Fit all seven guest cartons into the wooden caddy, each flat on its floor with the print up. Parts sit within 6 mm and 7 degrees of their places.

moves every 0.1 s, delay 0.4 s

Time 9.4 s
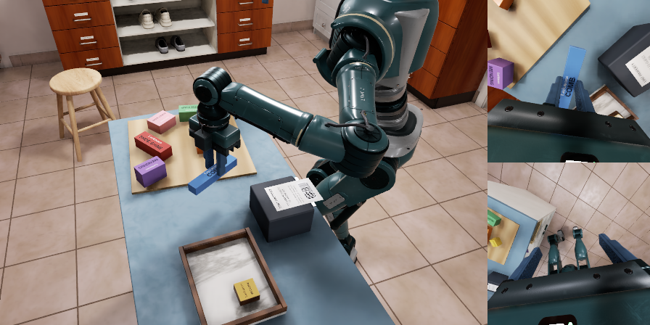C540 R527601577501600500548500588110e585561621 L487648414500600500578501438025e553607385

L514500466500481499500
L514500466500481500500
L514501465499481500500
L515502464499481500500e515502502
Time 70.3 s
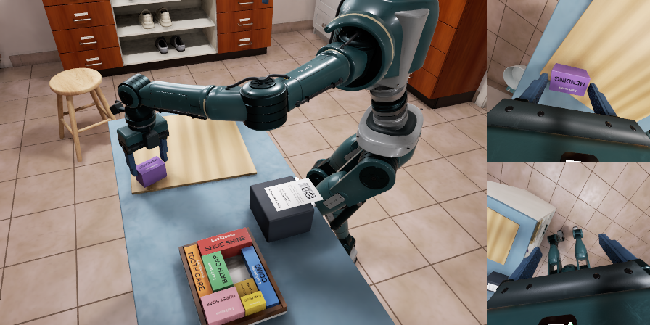C540 R527601577501600500548500588110e585561621 L442663434500600500575500566077e511597406

hold
hold
hold
L500500500500500500495
hold
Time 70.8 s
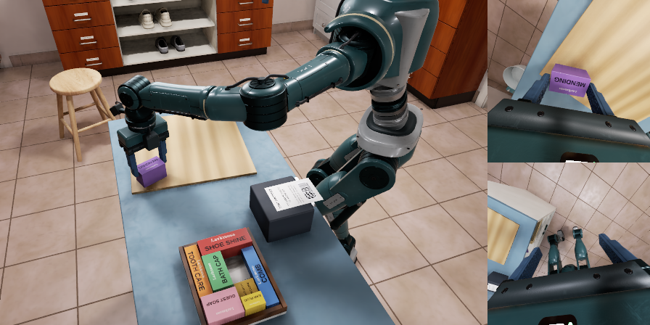C540 R527601577501600500548500588110e585561621 L442663434500600500575500566068e510597406

hold
L500491500500499500492
L502480498500497500500
L508469490500493500500
L515465481500488500500
L524471471500484499500
L530481463500482499500
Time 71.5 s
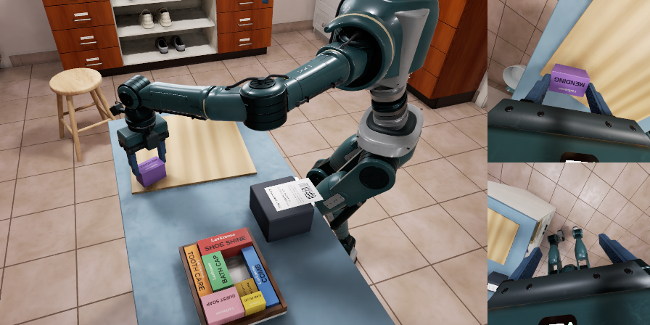C540 R527601577501600500548500588110e585561621 L442661434500600500574500567066e511596405

L532489460500481500500
L531493461500481500500
L530496462500481499500
L530498463501481499500e533513487
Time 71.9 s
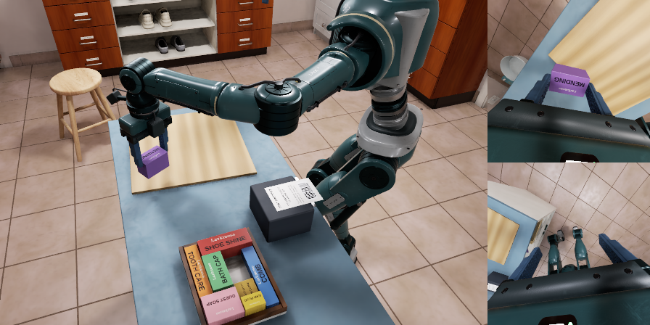C540 R527601577501600500548500588110e585561621 L448649427500600500563501578066e518596400

L530499463500481500500e533513488
L529500463500481500500e533509490
L530501463500481499500e532507492
L530501463500481499500e532509494
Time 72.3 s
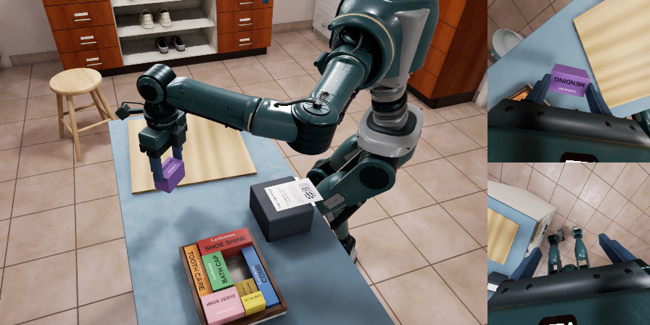C540 R527601577501600500548500588110e585561621 L461646410500600500539500592066e533599391

L530501462500481500500e531504495
L531502461500481500500e533499496
L533503459500481499500
L533504458500482499500e529494498
